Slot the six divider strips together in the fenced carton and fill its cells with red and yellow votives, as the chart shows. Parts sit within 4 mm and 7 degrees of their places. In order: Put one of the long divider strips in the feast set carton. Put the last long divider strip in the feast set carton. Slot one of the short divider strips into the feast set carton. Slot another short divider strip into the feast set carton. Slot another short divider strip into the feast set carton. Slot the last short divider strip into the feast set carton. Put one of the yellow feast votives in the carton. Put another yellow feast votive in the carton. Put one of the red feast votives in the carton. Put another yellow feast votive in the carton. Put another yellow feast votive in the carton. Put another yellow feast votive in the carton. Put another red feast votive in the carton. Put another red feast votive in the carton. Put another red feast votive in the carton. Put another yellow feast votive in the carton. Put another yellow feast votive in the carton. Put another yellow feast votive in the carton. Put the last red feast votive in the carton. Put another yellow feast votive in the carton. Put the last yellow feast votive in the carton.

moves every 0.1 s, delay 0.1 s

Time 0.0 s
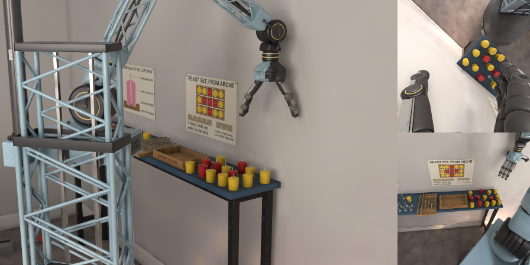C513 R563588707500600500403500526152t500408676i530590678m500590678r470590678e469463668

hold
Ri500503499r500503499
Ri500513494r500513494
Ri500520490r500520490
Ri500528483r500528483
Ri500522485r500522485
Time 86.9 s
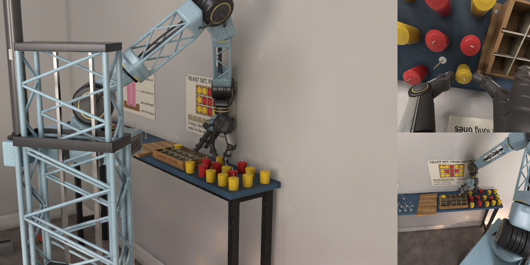C513 R523646772498600502434498575034t500470676i530616665m500528678r470619662e510496690

R499491500i500496503r500492506
R497482501500499500500i500498501m500489497r500492505
R490472506500495500500i500498501r500493504e490488492
R481467512500491500500m500488497e489487494
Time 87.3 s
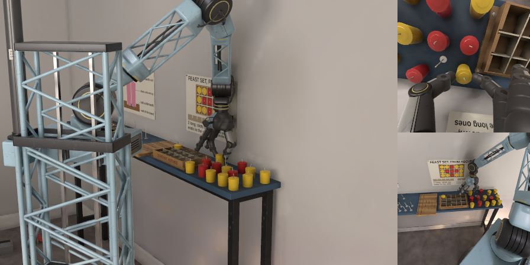C513 R522642772498600502433498574034t500470676i530610669m500527678r470610669e508493689

R471474519500487500500i500496502r500494503
R464486524500484501500i500495503r500493504
R462496527499482501500i500495503r500493504
R464499527499482500500i500495503r500494503
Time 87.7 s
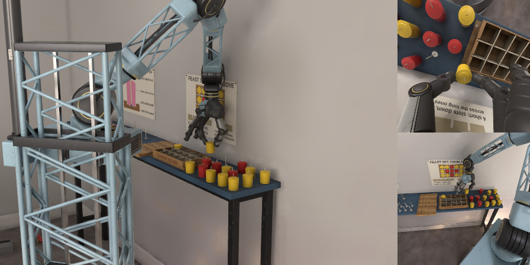C513 R511631780498600502421497561034t500470676i530605671m500527678r470602673e504489690

R466500529500482500500e503509522
R469500531500482501500
R474500532500483501500r500498501
R475500535501483501500
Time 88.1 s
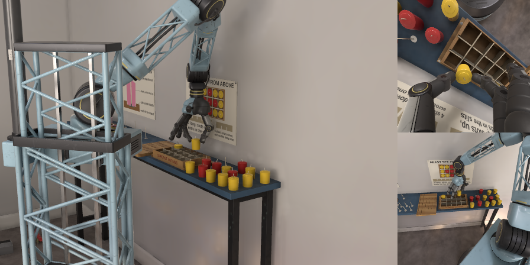C513 R496631792498600500407498537034t500470676i530601674m500527678r470597676e505493700

R477501535501483500500
R480503532500484500500
R485504524500488500500e504514521
R490505515501493500500e504511513
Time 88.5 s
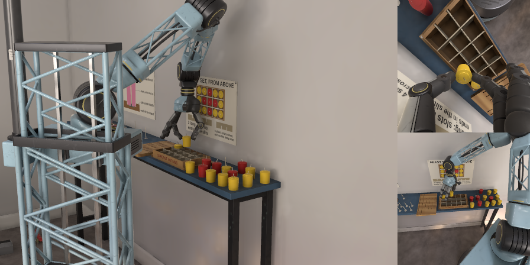C513 R486632809497600500401497510034t500470676i530601674m500527678r470595676e506500715

R496503506501497500500
hold
hold
hold
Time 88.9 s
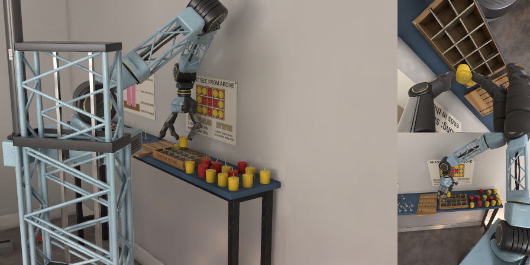C513 R484633811497600500400497506034t500470676i530601674m500527678r470595676e507502717

hold
R501505501
R502511501
R501516501
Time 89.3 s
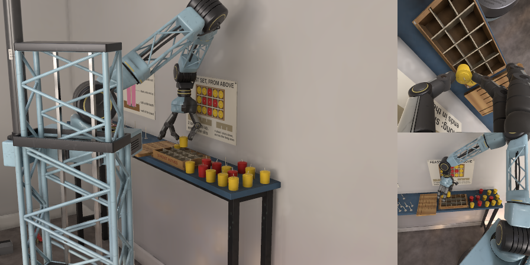C513 R484634811497600500400497506034t500470676i530601674m500527678r470595676e507502717

R500517500
R500515500
R500512500t500506499m500491498
R500507500t500502499m500497499
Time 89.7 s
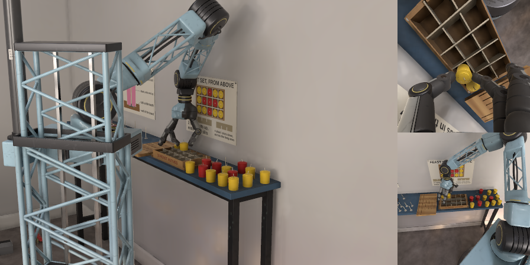C513 R484641811497600500400497506034t500470676i530601674m500527678r470595676e508505720

R500503500t500499500m500501500
hold
Rt500499500
R500500500t500499500m500501500
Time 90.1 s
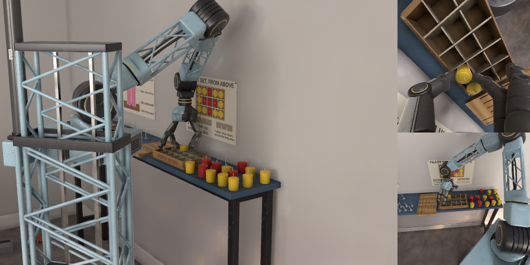C513 R484643811497600500400497506037t500469676i530601674m500529678r470595676e508506721

Rt500498500m500502500
Rt500498500
Ri500510494r500512493
R500498499i500514491r500517491
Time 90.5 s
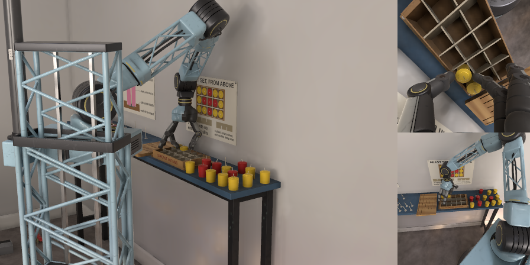C513 R484643811497600500400497506040t500467676i530601674m500531678r470595676e508506721

R501492497i500514491r500523486
R503486494t500498500i500512491m500501500r500516489e500493489
R509483482t500497500i500510492m500503500r500507494e501489478
R515485469i500505495r500505496e502485467
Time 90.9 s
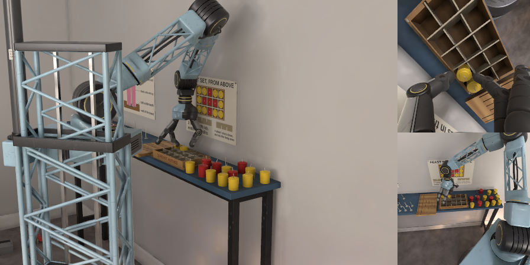C513 R485640810497600500400497506042t500467676i530617664m500531678r470617663e508504718

R519489460i500505496r500505495e502485462
R521494457i500505496e503487461
R521498457r500503497e503489461
R521499456i500504496e501491462
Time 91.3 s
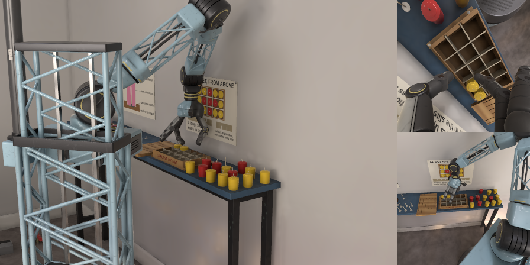C513 R494635792498600501400498506047t500464676i530622660m500534678r470623658e509497698

R522500456499500500500e500492461
R522500456e499493462
R520500458e499494464
R518500463
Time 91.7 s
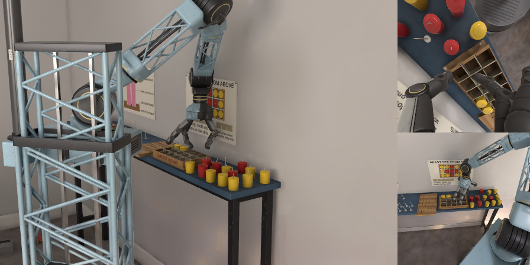C513 R502635776498600501400498505047t500464676i530624657m500534678r470624657e509494685

R513500472
R508500482
R504500492
hold
